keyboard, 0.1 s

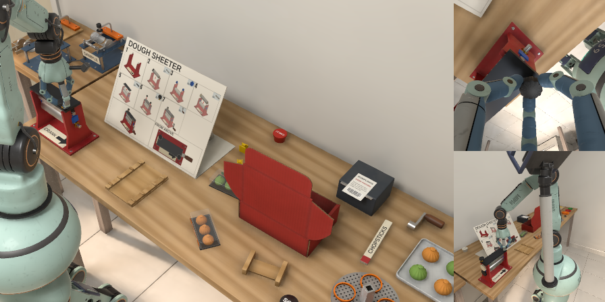R -500 1040 1329, 1 100 -3, -45 -2 -89, 22, tips 0 -17 146, 18 10 146, -17 9 146. Base. Camera 2076, 0 69 73, 100 0 0

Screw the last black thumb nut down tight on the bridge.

> f1 w1 x15 thumb 0 -1 0 index 0 1 0 middle -1 0 1
